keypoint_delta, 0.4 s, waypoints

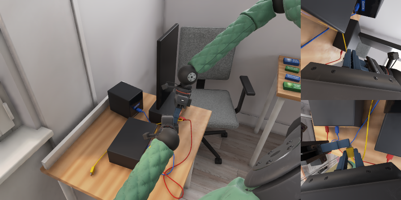R 105 709 738, -25 88 -41, 7 43 90, 20. L 71 710 731, 7 42 90, -1 -91 42, 3. Base. Camera 1596, -1 63 78, 100 1 0

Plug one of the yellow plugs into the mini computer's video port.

R500500500502509517499492482 L501500500497482509498520491 B500500500
